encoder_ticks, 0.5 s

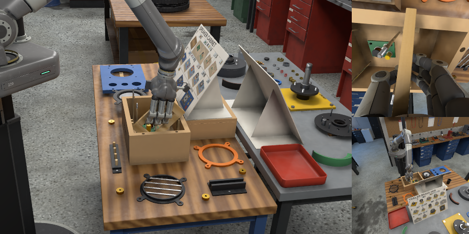R joints -75 56 -27 97 18 53 59, 357 422 924, -10 -15 -98, 76 -65 2, 0, tips 0 -7 172, 30 -2 172, 0 10 177, -30 6 176. Torso joints 918. Base. Camera 1244 -690 1694, -51 72 -47, 80 60 5
1189,2681,1742,3154,2248,2654,2715,0,0,-7,172,30,-2,172,0,10,177,-30,6,176,918,0,0,2048

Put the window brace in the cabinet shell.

1189,2684,1744,3150,2249,2657,2716,4,0,-13,172,30,3,173,0,16,177,-30,12,177,918,0,0,2048
